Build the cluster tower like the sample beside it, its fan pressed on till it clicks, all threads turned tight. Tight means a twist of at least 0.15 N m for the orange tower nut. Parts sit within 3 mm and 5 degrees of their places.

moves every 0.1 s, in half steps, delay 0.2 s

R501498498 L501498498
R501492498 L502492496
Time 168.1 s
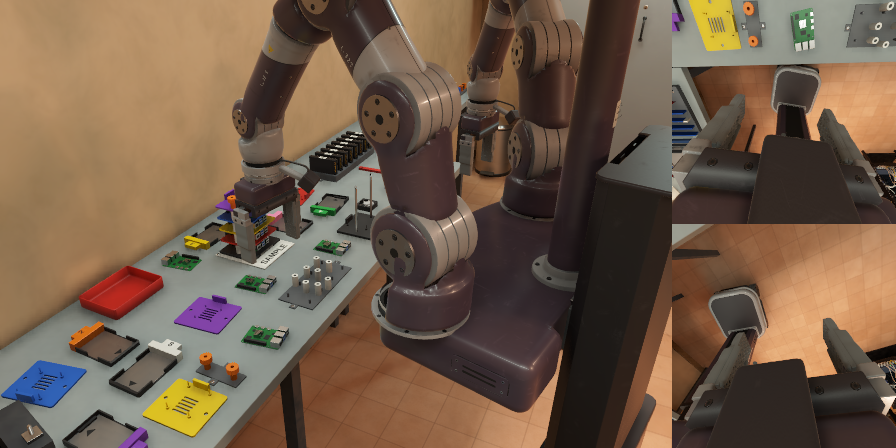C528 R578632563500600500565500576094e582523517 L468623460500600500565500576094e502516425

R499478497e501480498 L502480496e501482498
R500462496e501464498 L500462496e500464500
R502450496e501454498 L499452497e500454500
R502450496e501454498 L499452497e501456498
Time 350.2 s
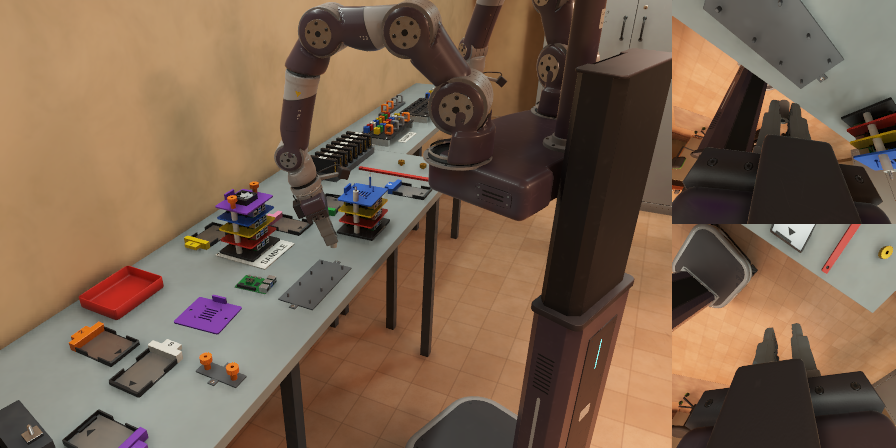C528 R589637644500600500480500598021e605520612 L493660541533594501492501600013e498541531

L539448614503502499500
L540450612
L539450614
L538450616
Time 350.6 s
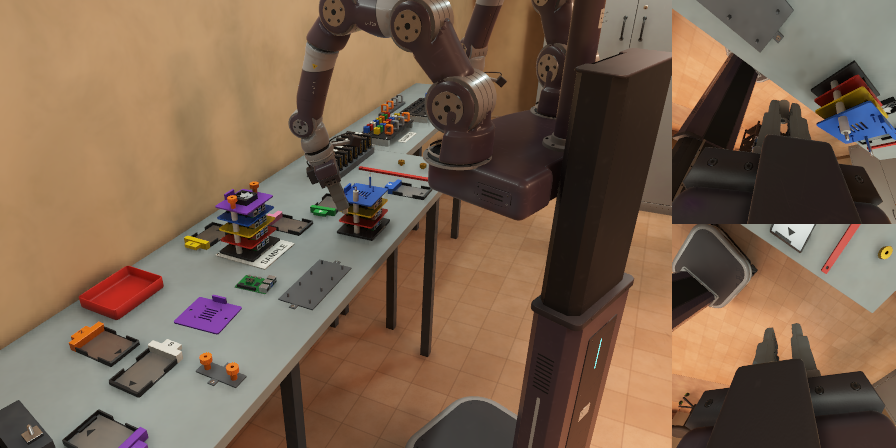C528 R589637644500600500480500598021e605520612 L500650564533594501494501600013e508535543

L538450616
L539452614501502498500
L538460611
L533494595
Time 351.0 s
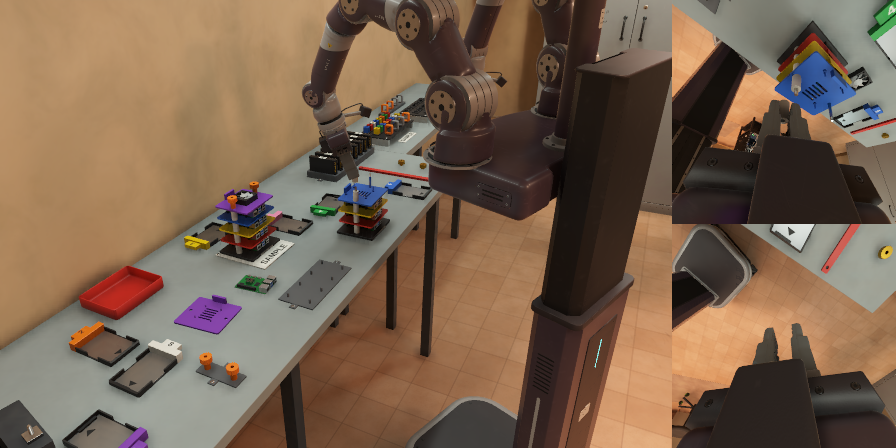C528 R589637644500600500480500598021e605520612 L507640588534594501494501600013e517533553

L525530572
L515550540
L506550514
L500532500
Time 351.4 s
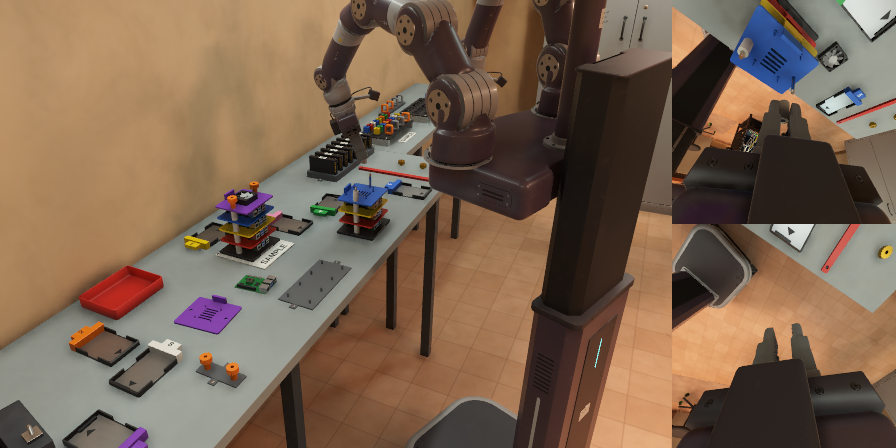C528 R589637644500600500480500598021e605520612 L513641606534594500495501600013e519542562

L499510497502500501500
hold
hold
L513502498
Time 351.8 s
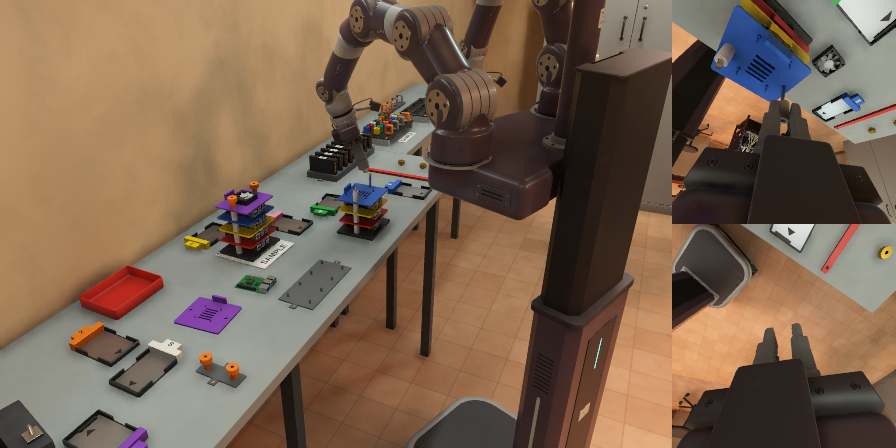C528 R589637644500600500480500598021e605520612 L513646607534594501495500600013e519544563

L524504497501500498500
L521502495
hold
hold
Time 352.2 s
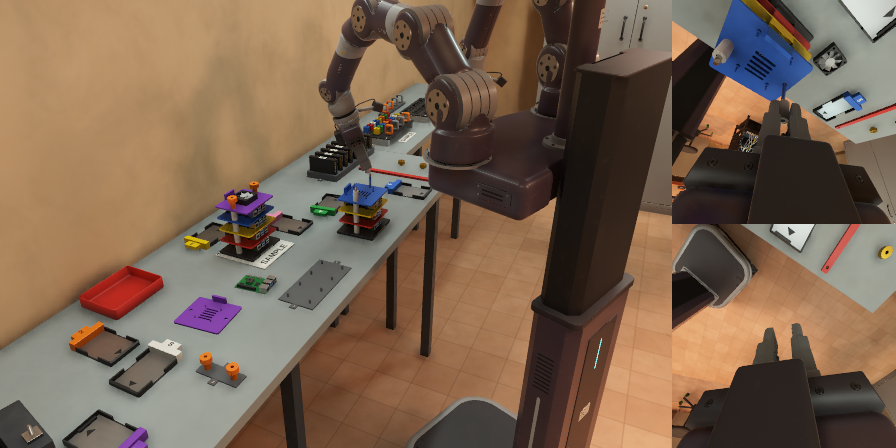C528 R589637644500600500480500598021e605520612 L516647607535594502495500600013e520544563

hold
hold
hold
L499498497502500501500
hold
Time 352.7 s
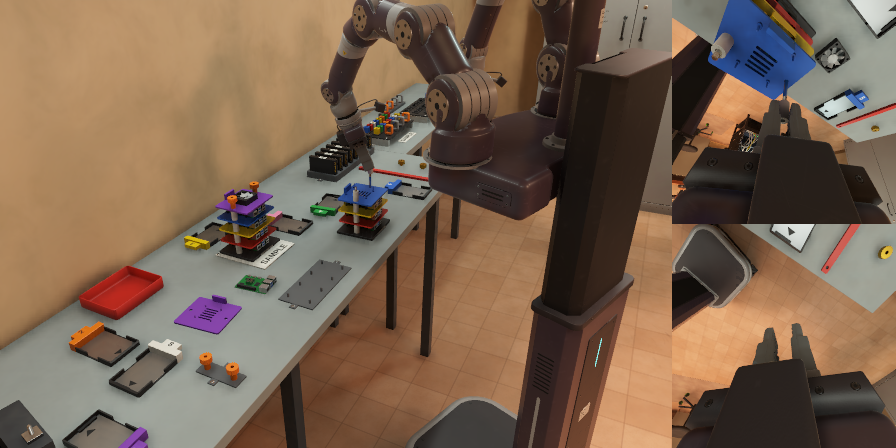C528 R589637644500600500480500598021e605520612 L517647607535594502495500600013e520544563

hold
hold
L501500498
L502506496
L500510496
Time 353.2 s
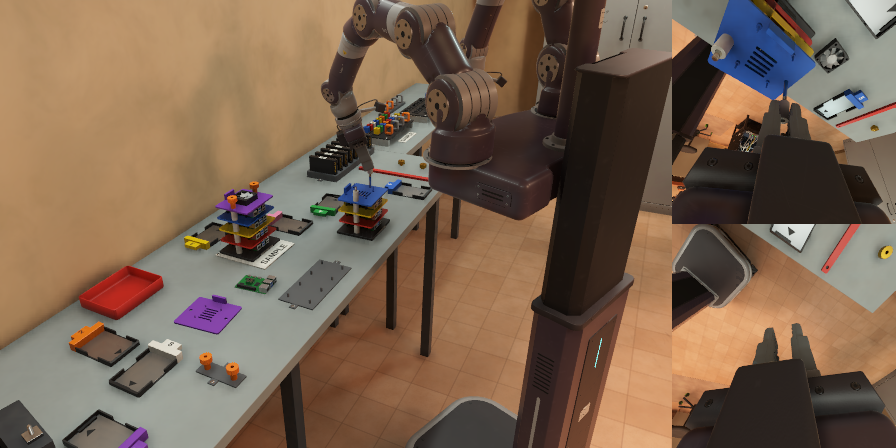C528 R589637644500600500480500598021e605520612 L517647607534594502495499600013e520544563

L499510497
L501510498
L501510498
L502508496
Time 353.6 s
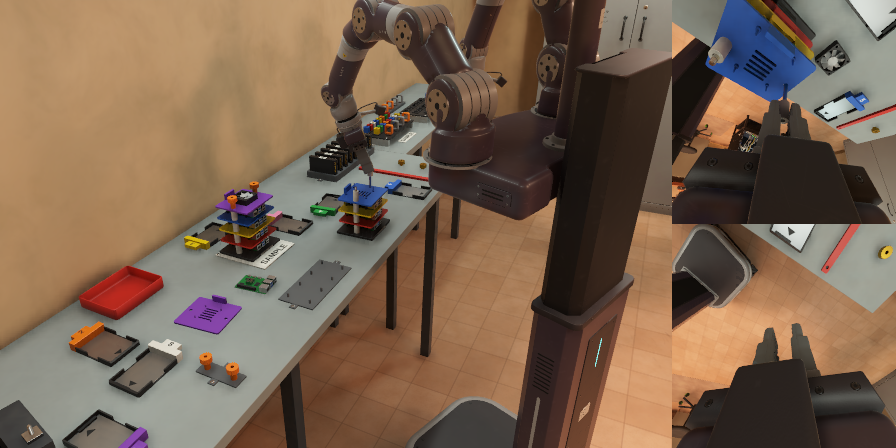C528 R589637644500600500480500598021e605520612 L517650607535594502495499600013e520545564

hold
L499500497
hold
hold
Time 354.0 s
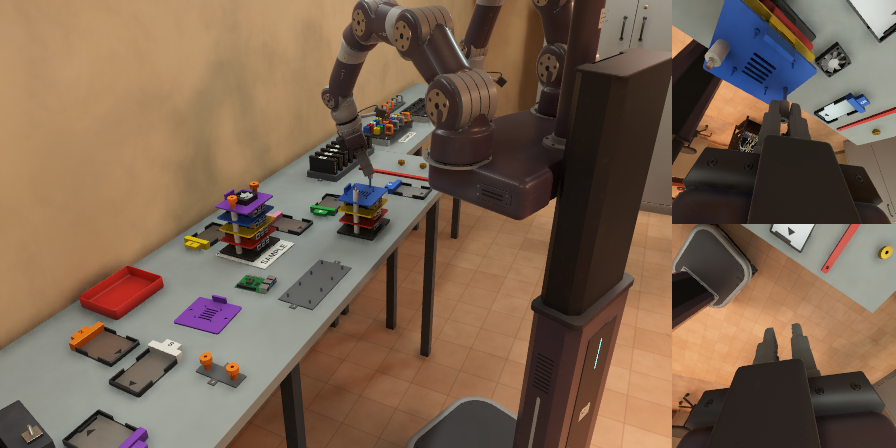C528 R589637644500600500480500598021e605520612 L517651607534594502495499600013e520546564

L501524498
L501548498
L501540498
L499514497
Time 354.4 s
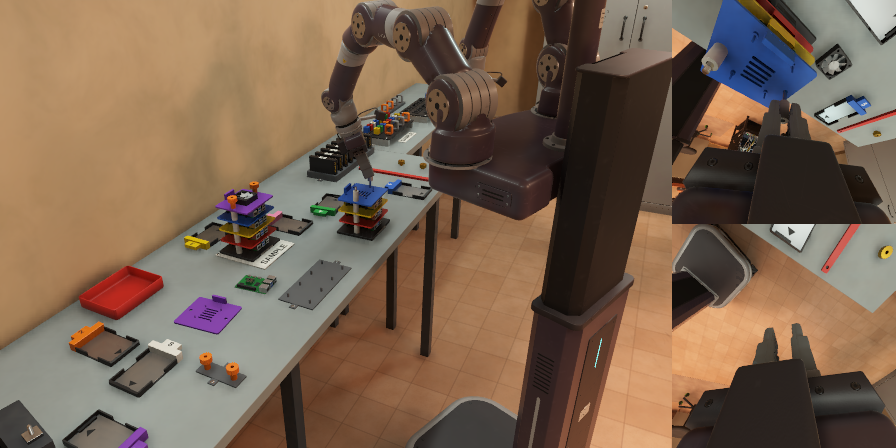C528 R589637644500600500480500598021e605520612 L517656607535594502495500600013e519550565

hold
hold
L502498496500500500510
L501498498500500500507
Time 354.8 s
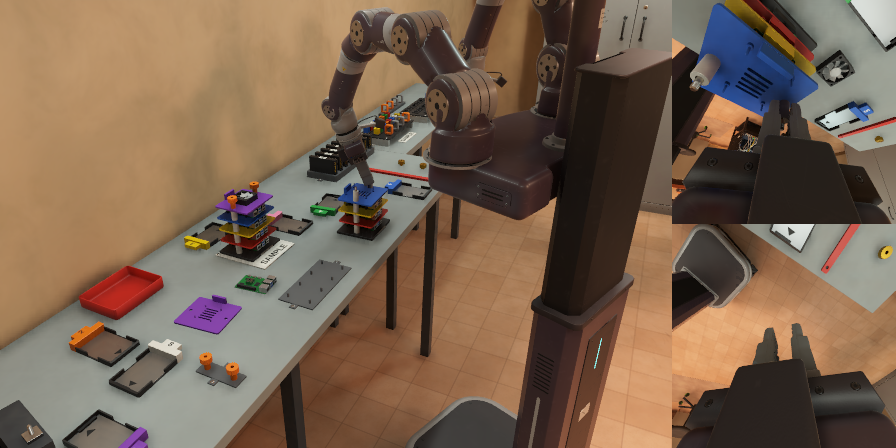C528 R589637644500600500480500598021e605520612 L517658607534594502495499600013e519552566

hold
hold
L499494497
L499468497
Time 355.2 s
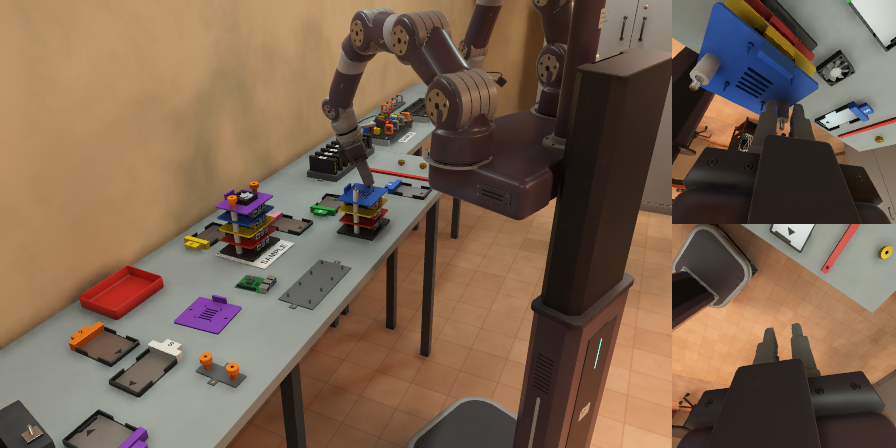C528 R589637644500600500480500598021e605520612 L517658607534594502495499600020e519552566

L499436497
L493406487502508501500
L479400471505518503500
L456436442512538507500
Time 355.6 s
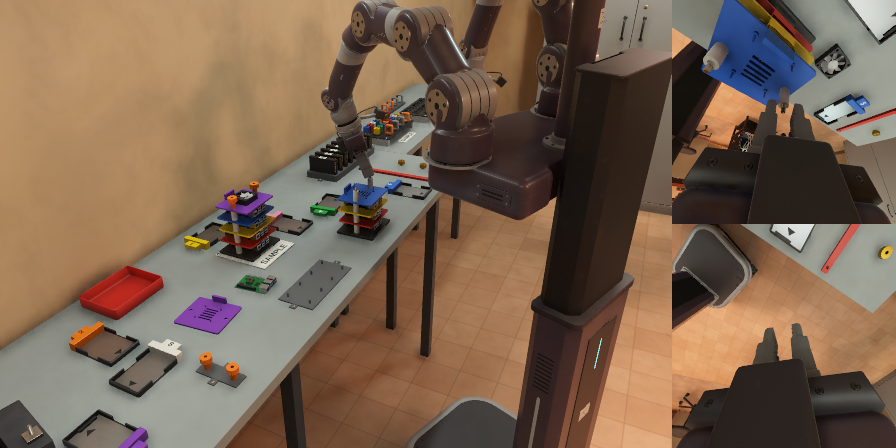C528 R589638644500600500480500598021e605520612 L516647606534594502497499600020e520543563

L433486417518556509500
L422524404517564511500
L420540403516566513500
L423546402516566513500
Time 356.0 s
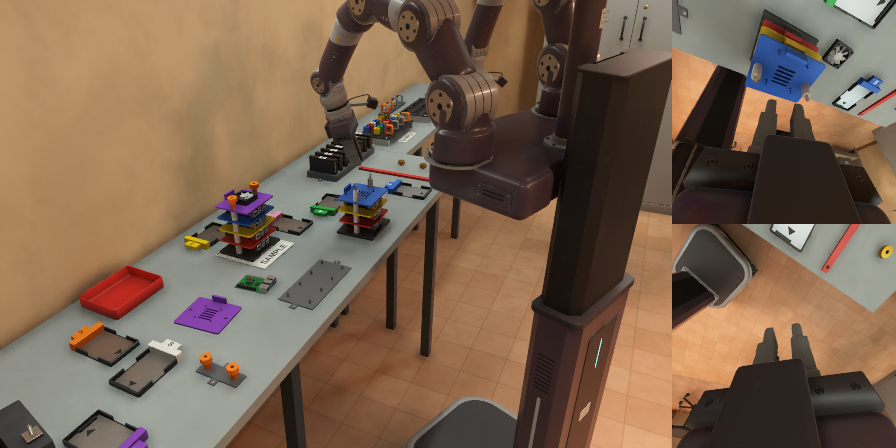C528 R589637644500600500480500598021e605520612 L504641592529596502531489594020e516535553

L425546403516568513500
L425546403513568514500
L426546401510568515500
L423546402510568515500
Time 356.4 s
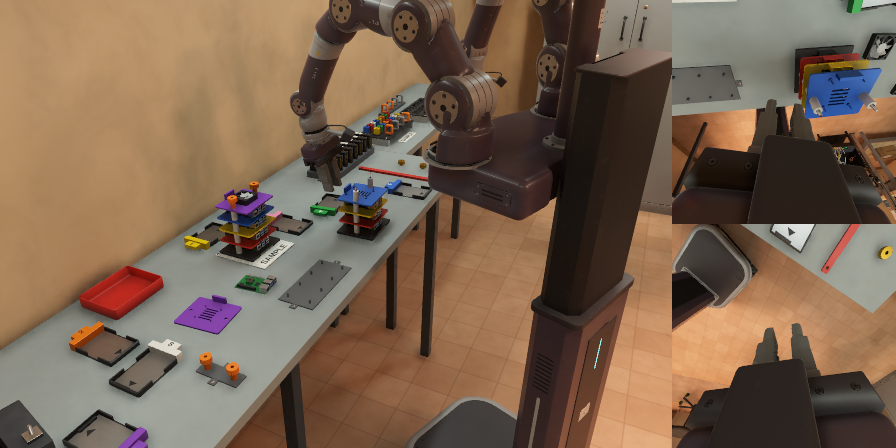C528 R589637644500600500480500598021e605520612 L488650572521598502571484568020e507538545

L422546404509568514500
L423548402507568513500
L425548403506568514500
L424546405506568514500
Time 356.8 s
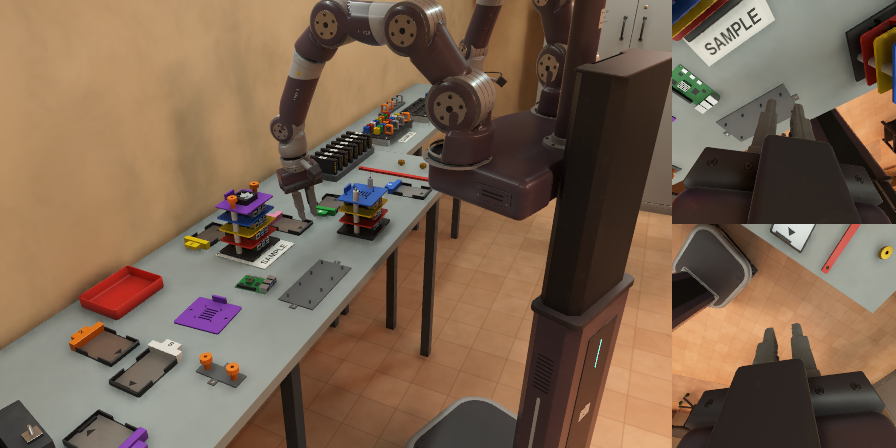C528 R589637644500600500480500598021e605520612 L472660553512599501596488526020e497544534

L426546406504568514500
L431546413502562513500
L441546423501554512500
L461546450500536509500
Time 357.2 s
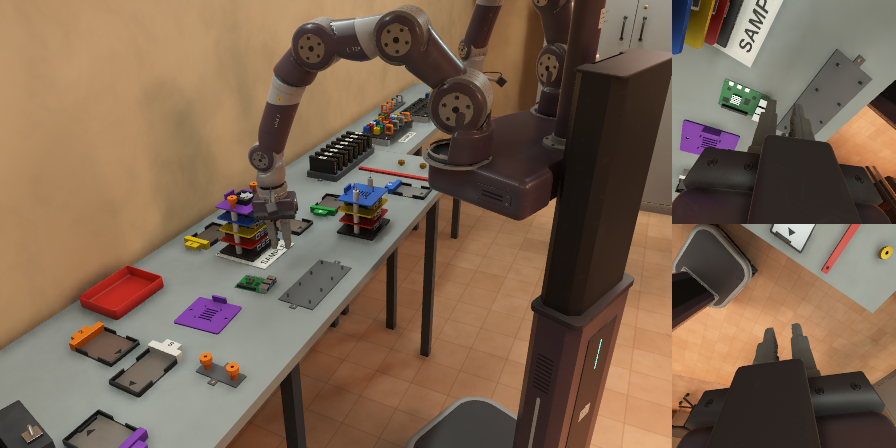C528 R589637644500600500480500598021e605520612 L457670534504600501598496479020e489553523

L481542472499520506500
L494526490
hold
L503500499
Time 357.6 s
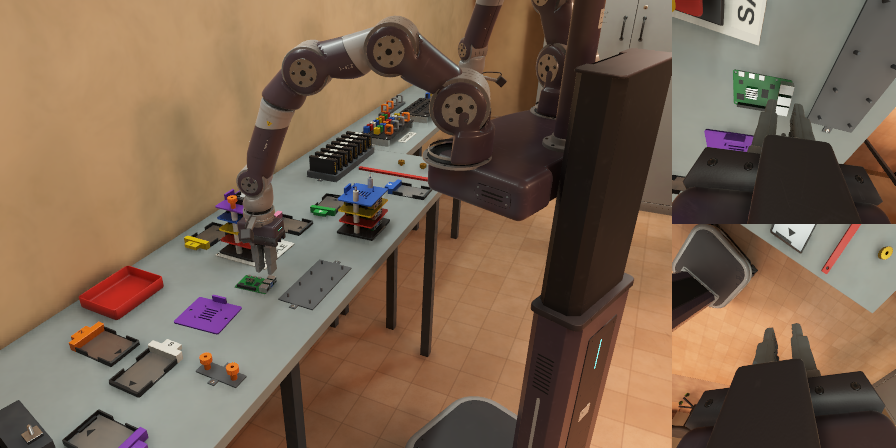C528 R589637644500600500480500598021e605520612 L452678527501600501593500463020e486560518

hold
hold
L501498498
L501510498500500500507
L502530496
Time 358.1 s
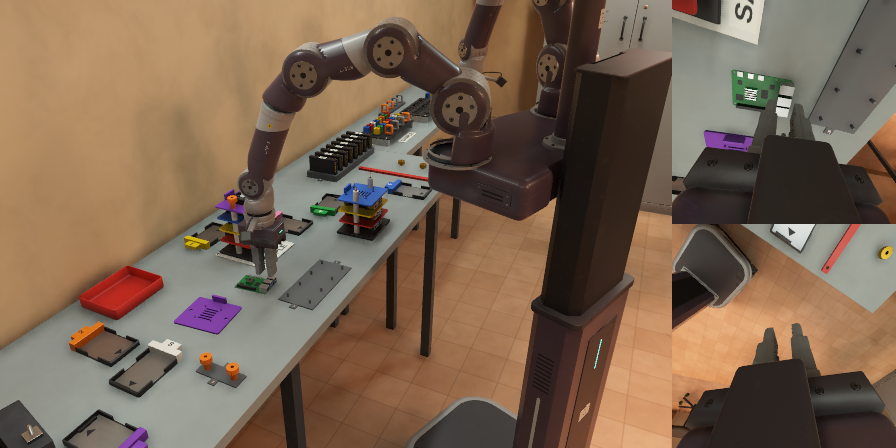C528 R589637644500600500480500598021e605520612 L452678527500600500593500463020e486561518

L502542496
L502538496
L503524499
L503510499
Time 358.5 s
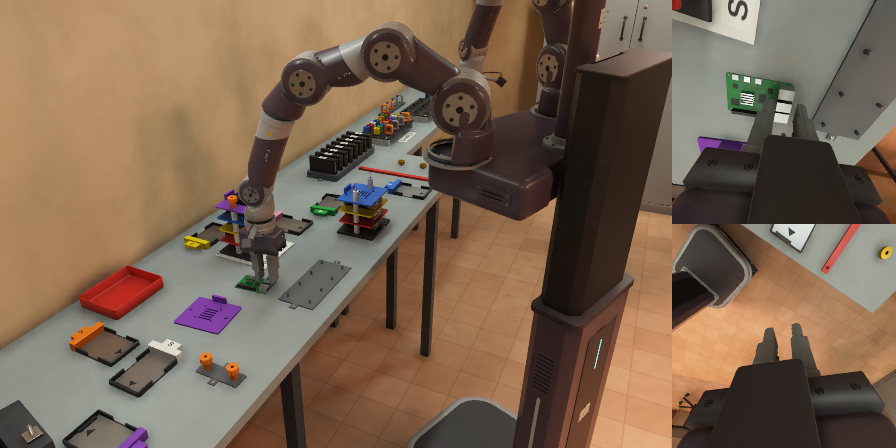C528 R589637644500600500480500598021e605520612 L452685526500600500593500463027e484567518

hold
hold
hold
hold
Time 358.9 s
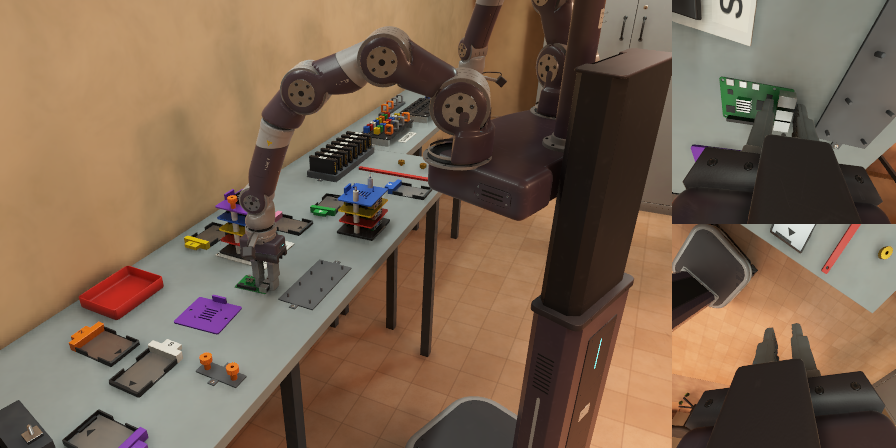C528 R589637644500600500480500598021e605520612 L452687526500600500593500463027e484569518

hold
L504498502
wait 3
L501498498500500500473
hold
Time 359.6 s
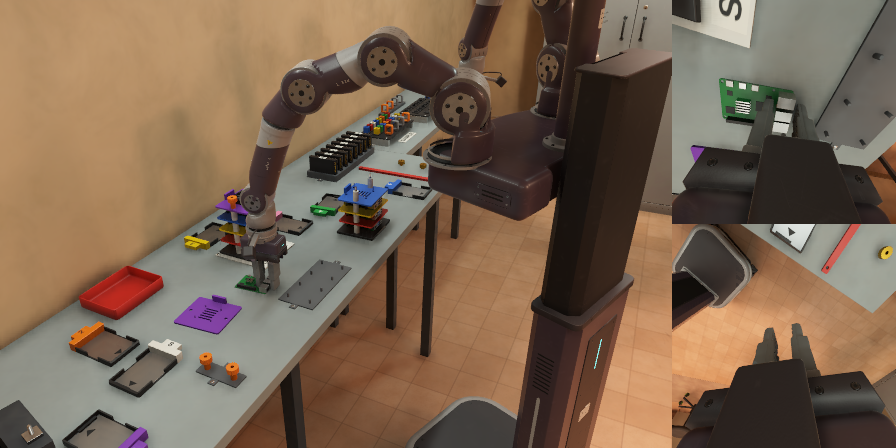C528 R589637644500600500480500598021e605520612 L452687526500600500593500462027e484569519

hold
hold
L503482499
L503454499
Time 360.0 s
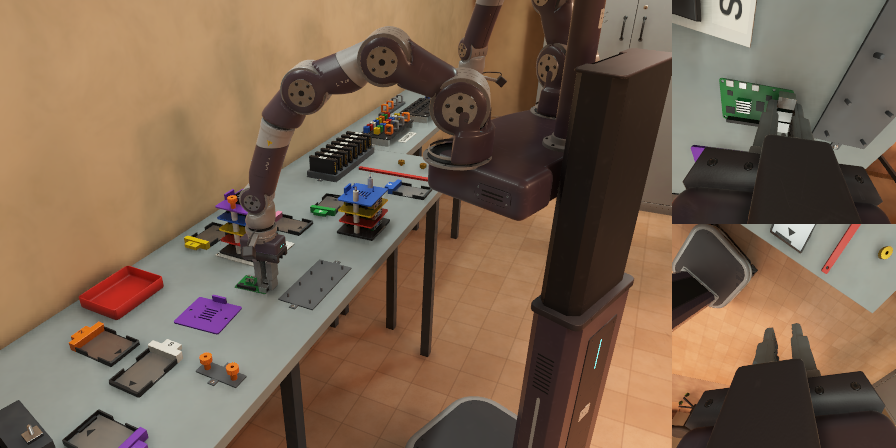C528 R589637644500600500480500598021e605520612 L452687526500600500593500462018e484569519

L508424506
L524404519
L545406540498502499500
L567426561
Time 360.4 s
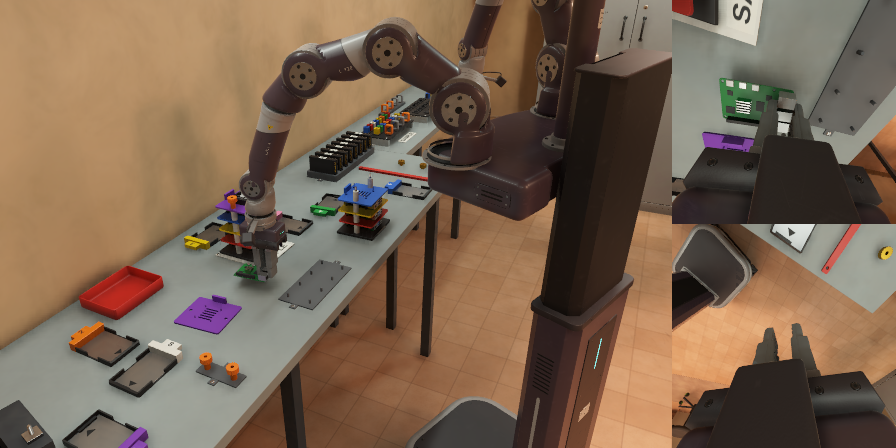C528 R589637644500600500480500598021e605520612 L454674528499600500593501463018e487556519

L580446575499504497500
L585454579501504498500
L586456580
L586456577501502498500
